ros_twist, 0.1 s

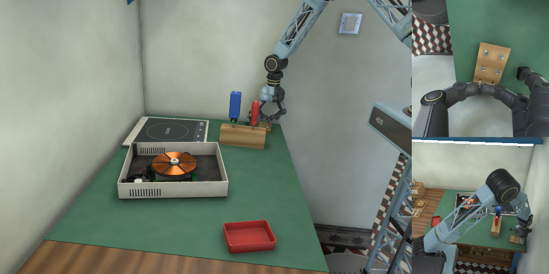R 383 -575 45, -3 -6 -100, 99 -12 -2, 1, tips 0 -14 158, 30 95 176, 0 10 161, -30 94 176. Base. Camera 685 741 557, 0 -90 -43, -100 -2 4

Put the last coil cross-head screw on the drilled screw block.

twist: {linear: {x: 0.004, y: 0.002, z: -0.018}, angular: {x: -0.03, y: 0.03, z: 0.00}}
gripper: {position: 0.000}
thumb: {thumb_x: 0.000, thumb_y: 0.000, thumb_z: 0.000}
index: {index_x: 0.000, index_y: 0.000, index_z: 0.000}
middle: {middle_x: 0.000, middle_y: 0.000, middle_z: 0.000}
ring: {ring_x: 0.000, ring_y: 0.000, ring_z: 0.000}
cmd_vel: {linear: {x: 0.000, y: 0.000}, angular: {z: 0.00}}
